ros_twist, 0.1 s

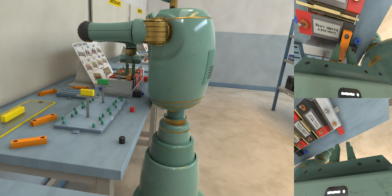R 328 -377 230, -1 0 -100, -1 -100 0, 20. L 293 -2 114, 0 0 -100, -97 -26 0, 21. Base. Camera -305 1166 397, 36 -88 -30, -92 -40 5

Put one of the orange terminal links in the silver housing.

right_twist: {linear: {x: 0.000, y: 0.000, z: 0.000}, angular: {x: 0.00, y: 0.00, z: 0.00}}
right_gripper: {position: 0.020}
left_twist: {linear: {x: -0.003, y: -0.001, z: -0.004}, angular: {x: 0.00, y: 0.00, z: 0.00}}
left_gripper: {position: 0.036}
cmd_vel: {linear: {x: 0.000, y: 0.000}, angular: {z: 0.00}}
